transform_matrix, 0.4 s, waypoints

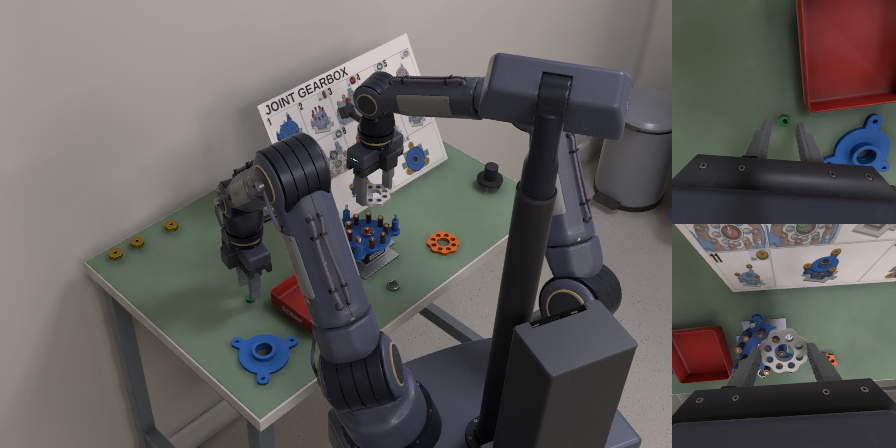R 497 -22 135, 0 0 -100, 36 -93 0, 62. L 435 266 38, 0 0 -100, -99 -17 0, 33. Base. Camera -775 595 1282, 69 -29 -66, -39 -92 0
right matrix: 0.932 0.364 -0.003 0.497 0.364 -0.932 -0.004 -0.022 -0.004 0.003 -1.000 0.135; gripper: 0.062
left matrix: 0.167 -0.986 -0.005 0.435 -0.986 -0.167 0.002 0.266 -0.003 0.004 -1.000 0.038; gripper: 0.033
base: 0.000 0.000 0.000

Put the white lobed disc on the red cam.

right matrix: 0.931 0.364 -0.003 0.460 0.364 -0.931 -0.002 0.009 -0.003 0.001 -1.000 0.109; gripper: 0.053
left matrix: 0.182 -0.983 -0.003 0.434 -0.983 -0.182 0.001 0.265 -0.001 0.003 -1.000 0.038
base: 0.000 0.000 -0.001
